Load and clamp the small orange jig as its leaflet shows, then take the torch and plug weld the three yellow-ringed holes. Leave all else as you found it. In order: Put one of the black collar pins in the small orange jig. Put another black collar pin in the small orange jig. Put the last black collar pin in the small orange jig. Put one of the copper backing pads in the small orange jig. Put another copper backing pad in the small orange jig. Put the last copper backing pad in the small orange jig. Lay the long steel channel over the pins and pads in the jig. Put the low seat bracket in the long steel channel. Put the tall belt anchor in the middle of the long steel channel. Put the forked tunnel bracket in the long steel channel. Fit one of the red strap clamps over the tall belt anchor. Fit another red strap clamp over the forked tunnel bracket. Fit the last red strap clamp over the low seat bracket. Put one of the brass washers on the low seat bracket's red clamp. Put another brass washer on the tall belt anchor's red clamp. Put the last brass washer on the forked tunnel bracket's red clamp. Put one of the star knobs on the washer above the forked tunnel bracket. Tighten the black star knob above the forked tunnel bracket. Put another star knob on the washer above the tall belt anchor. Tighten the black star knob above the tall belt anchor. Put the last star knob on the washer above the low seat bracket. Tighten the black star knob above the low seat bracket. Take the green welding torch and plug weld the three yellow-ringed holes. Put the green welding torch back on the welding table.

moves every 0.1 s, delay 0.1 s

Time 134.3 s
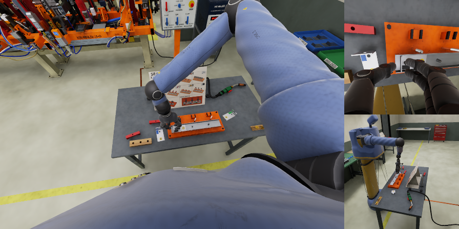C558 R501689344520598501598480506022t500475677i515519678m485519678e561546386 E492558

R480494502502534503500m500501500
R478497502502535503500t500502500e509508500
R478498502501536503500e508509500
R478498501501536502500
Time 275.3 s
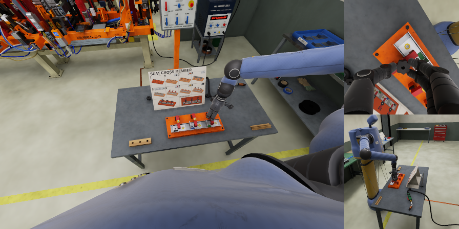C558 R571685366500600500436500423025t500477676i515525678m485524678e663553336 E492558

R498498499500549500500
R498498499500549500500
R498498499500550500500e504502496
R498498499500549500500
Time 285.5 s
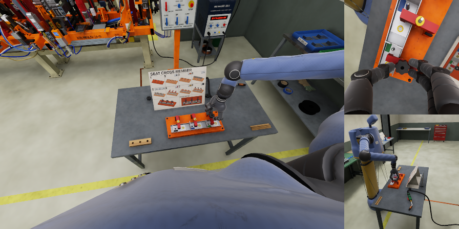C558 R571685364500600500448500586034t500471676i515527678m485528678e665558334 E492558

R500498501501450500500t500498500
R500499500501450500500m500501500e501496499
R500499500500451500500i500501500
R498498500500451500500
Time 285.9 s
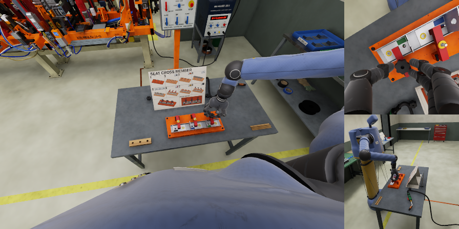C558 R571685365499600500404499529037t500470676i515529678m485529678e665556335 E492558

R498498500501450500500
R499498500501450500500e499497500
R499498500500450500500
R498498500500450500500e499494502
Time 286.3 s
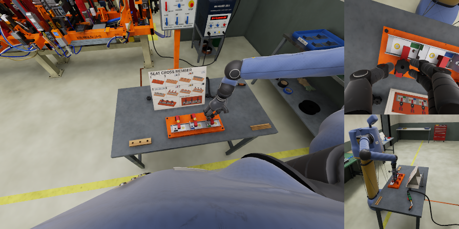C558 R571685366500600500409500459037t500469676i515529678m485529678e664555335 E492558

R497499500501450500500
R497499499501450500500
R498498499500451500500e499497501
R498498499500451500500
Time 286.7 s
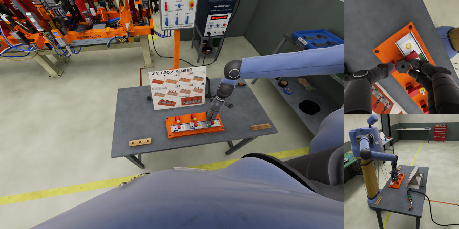C558 R570685366500600500460500408037t500469676i515529678m485529678e663553336 E492558

R498498499501451500500
R498500498501450500500e501496500
R498499498500450500500
R498498498500450500500
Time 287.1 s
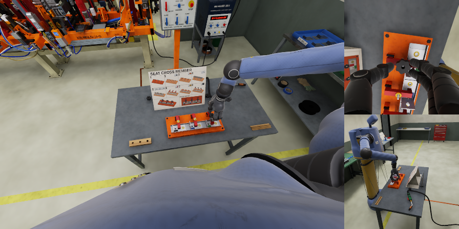C558 R570685366500600500530500405037t500469676i515530678m485529678e662552338 E492558

R498498498500450500500e501497500
R499498498501450500500
R499499497501450500500
R499499497500451500500e502498499
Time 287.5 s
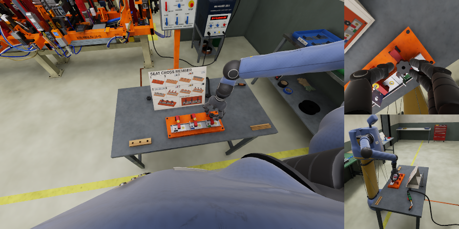C558 R570685365500600500586500449037t500469676i515530678m485529678e662550339 E492558

R499499498500451500500
R499498498500450500500e500494501
R500499497500450500500
R500498498500450500500
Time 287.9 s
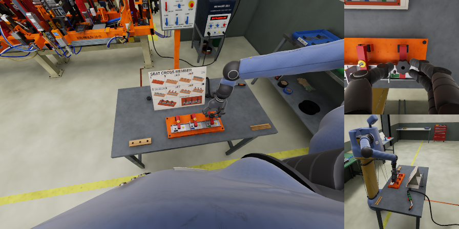C558 R570685365500600500598500519037t500469676i515530678m485529678e661549339 E492558

R500499497500451500500e502497497
R500499498500456500500
R499498499500474500500
R499498499
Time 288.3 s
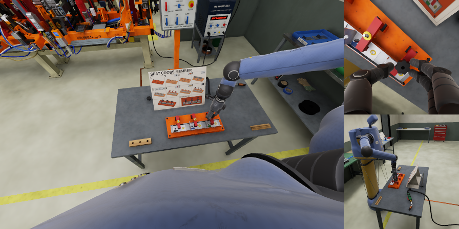C558 R570685364500600500566500575037t500469676i515530678m485529678e661548340 E492558

hold
hold
R499498499500501500500t500504500i500495500m500495500
R499498499500502500500
R499499499501505500500t500504500i500495500
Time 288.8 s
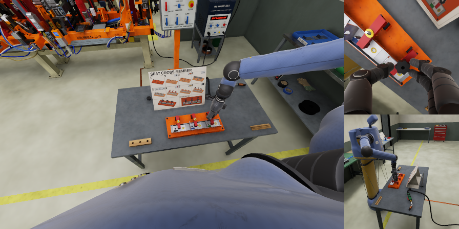C558 R570685364500600499564500576036t500470676i515529678m485529678e661547340 E492558

R499499499501508500500t500504500i500495500m500501500
R499499499500514500500t500504500i500499500m500501500e501499499
R498499499500521500500t500499500m500499500
R498499499500533500500t500506498i500494498m500493498
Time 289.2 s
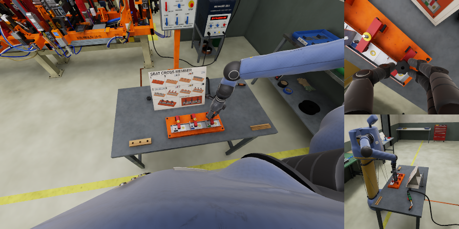C558 R570685364500600500573500568029t500474676i515525678m485527678e661548339 E492558

R499499499500544500500t500513495i500488496m500487496
R499499499499549500500t500519492i500483494m500483494e503505497
R499498499500549500500t500517493m500484495
R498498499500549500500t500517493
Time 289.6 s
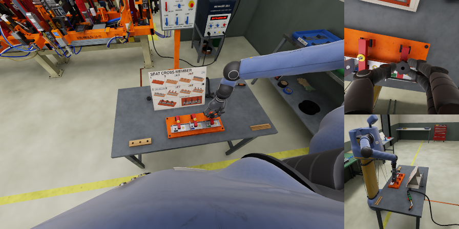C558 R570686365500600500598500517025t500477675i515523678m485525677e661549339 E492558

R498498499500550500500
R498498499500550500500t500517494e502502498
R498498499500550500500
R498498499499549500500
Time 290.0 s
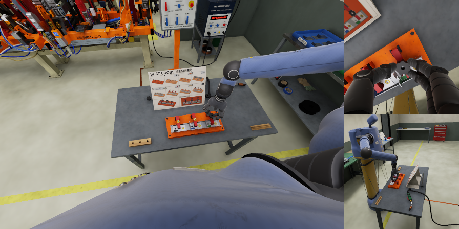C558 R570685365500600500586500448024t500477675i515523678m485524677e661551338 E492558

R498498499499550500500e503503497
R498498499500550500500
R498498499500549500500
R498498499500549500500e505505495
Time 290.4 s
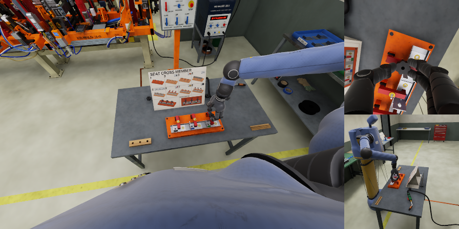C558 R570686366500600500530500405024t500477675i515523678m485525678e662552338 E492558

R498498499500550500500
R498498499500550500500
R498498500500549500500e503504496
R498498500500549500500
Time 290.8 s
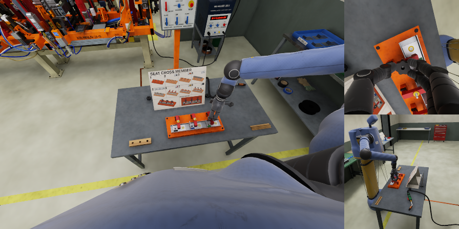C558 R571685366500600500460500408024t500477675i515523678m485524678e663554336 E492558

R497498500500549500500e503502497
R498498500500550500500
R498498500500550500500
R498498500500550500500e503503496
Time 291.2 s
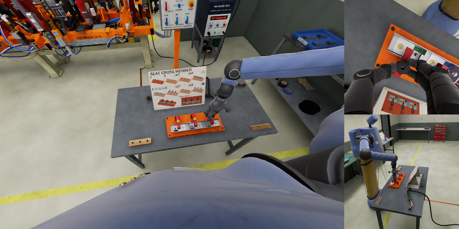C558 R571685365500600500410500456024t500477676i515523678m485524678e664555336 E492558

R498498500500550500500
R498498500500550500500
R498498500501550500500e503502496
R498498500501549500500
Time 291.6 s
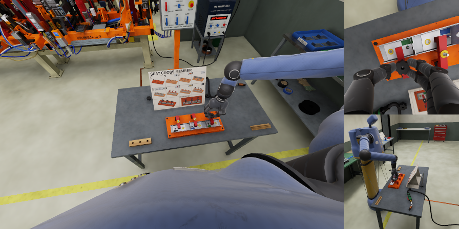C558 R571685365500600499404500526024t500476676i515523678m485524678e664557335 E492558

R498498500500549500500
R498498500500550500500
R498498500500550500500e503504496
R498498500500550500500
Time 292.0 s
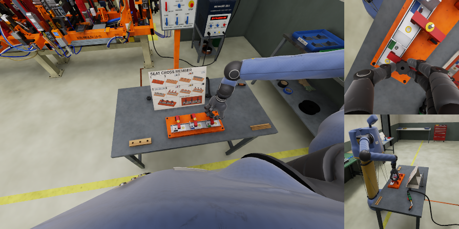C558 R571685364500600499444501583024t500476676i515522678m485524678e665558335 E492558

R499498499500546500500e502500497
R499498499501528500500
R499499499501510500500
hold
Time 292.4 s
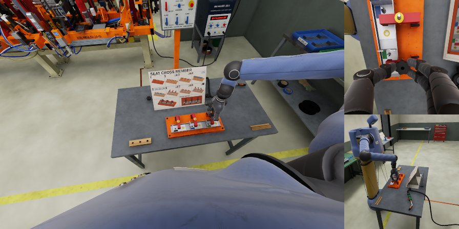C558 R571685364500600500500500600024t500476676i515522677m485524678e665558335 E492558

R500498499500501500500
Rt500513495i500490497m500489497
R500498499500499500500t500504499i500497499m500497499
R500498499500496500500t500499500i500501500m500501500
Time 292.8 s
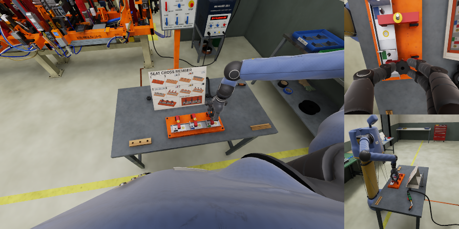C558 R571685364500600500500500600024t500476676i515522678m485524678e665558334 E492558

R500499499500490500500t500498500i500502500m500502500
R500499499501482500500t500497500i500503500m500503500
R500499500501469500500t500497500i500503500m500504500
R500499500500457500500t500497500m500502500e501498499
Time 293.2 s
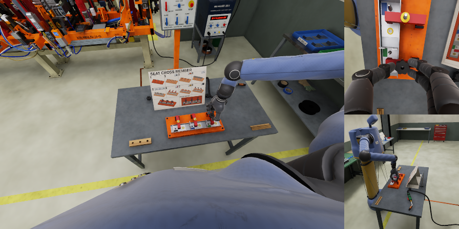C558 R571685364499600500480500598031t500473676i515526678m485527678e665558334 E492558

R500498500500452500500
R499498500501451500500i500502500e501496499
R500498500501452500500t500499500i500502500m500501500
R500498500500452500500i500502500
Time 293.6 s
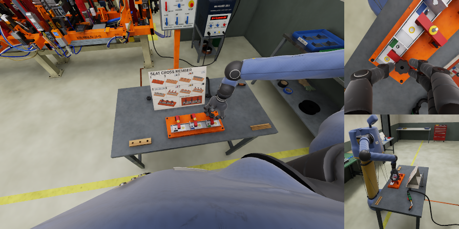C558 R571685365499600500422499563035t500470676i515528678m485529678e665557334 E492558

R500499500500452499500t500499500e500497501
R499499500501451500500
R498498500501451500500e500496500
R499499499500452500500
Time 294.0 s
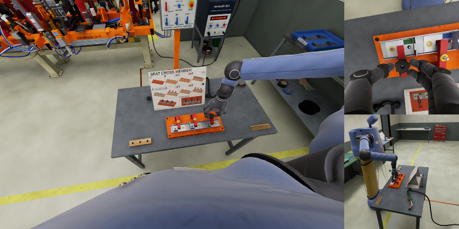C558 R571686365499600500400499497037t500470676i515529678m485529678e665556335 E492558

R498498500500452500500e498496502
R498499500500452500500
R498498500501453500500
R499499499501469500500
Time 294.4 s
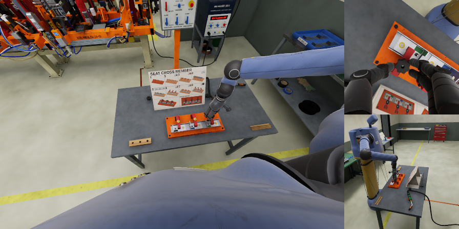C558 R571685366500600499426499433037t500469676i515529678m485529678e664554336 E492558

R499498499500488500500
R499498499500498500500
hold
Rt500503500i500497500m500497500
R499499498500501500500t500504500i500495500m500495500
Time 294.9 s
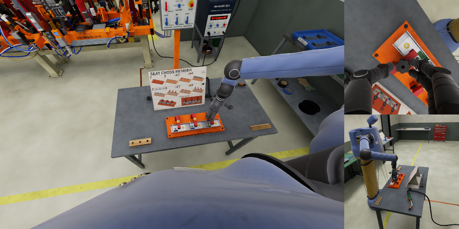C558 R571685366499600500440500420037t500469676i515529678m485529678e664555336 E492558

R499499498500502500500t500504500i500495500
R499499499500504499500t500504500i500499500m500495500e500498501
R499498499500507499500t500504500i500501500m500495500e501499500
R499498499500513500500t500499500m500495500
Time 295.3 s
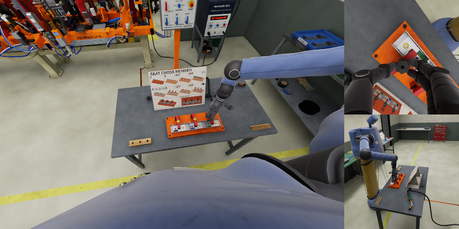C558 R571685366500600500437500422029t500473676i515526678m485525678e663554336 E492558

R500499499500521500500t500502499i500496499m500498499
R500499498500532500500t500509497i500491498m500494498e502501497
R500499498500542500500t500513496i500489497m500492497
R500498498500547500500t500514495i500490497m500489496
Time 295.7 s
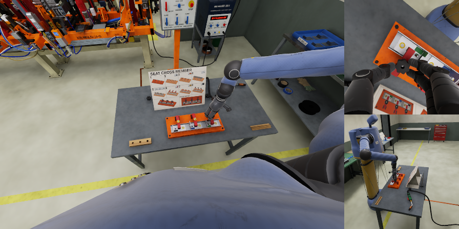C558 R571685365500600500417500444027t500475676i515525678m485523678e664555336 E492558

R500498498500549500500t500514495m500488496e503504495
R499498498500549500500t500517493i500489496m500486495
R499498498500550500500t500519493i500487496m500485495
R499498498500547500500e501503497
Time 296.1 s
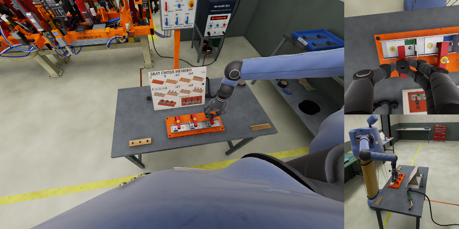C558 R571686365500600500400500510025t500475676i515523678m485523678e665556335 E492558

R498498499500530500500
R499498501500512500500i500490496m500483494
hold
R500498502500502500500
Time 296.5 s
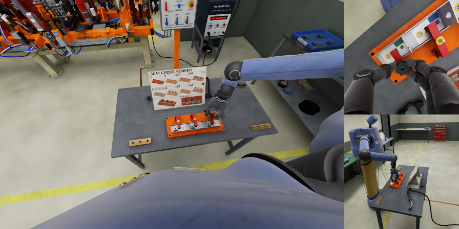C558 R571685364499600500414500550024t500476676i515520677m485524678e665557335 E492558

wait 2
Rt500514495i500494498m500486496
Rt500505499i500498500m500495499
Rt500499500i500501500m500501500
Rt500498500i500502500m500502500
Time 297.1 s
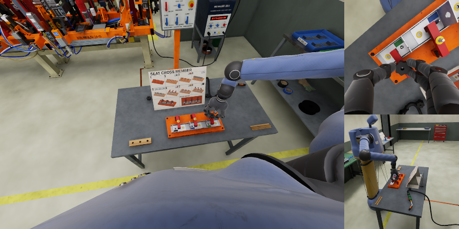C558 R571685364499600500414500551025t500475676i515521677m485524678e665557335 E492558

Rt500497500i500503500m500504500
Rt500497500i500503500m500505500
Rt500496500i500506500
Ri500506500
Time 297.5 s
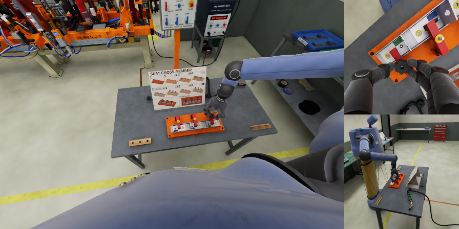C558 R571685365499600500414500552032t500472676i515525678m485528678e665557335 E492558

Ri500504500
hold
hold
hold
R500487499t500496500i500504500m500503500
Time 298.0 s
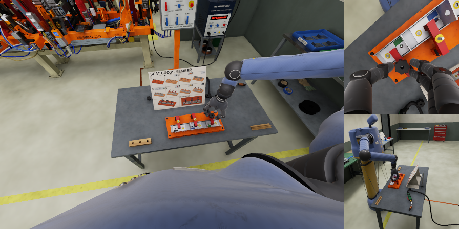C558 R571685365499600500414500552038t500469676i515530678m485530678e665557335 E492558

R500475500500498499500
R500470508500490499500t500497500m500503500
R500474518500480500500
R501486528500470500500e496491505
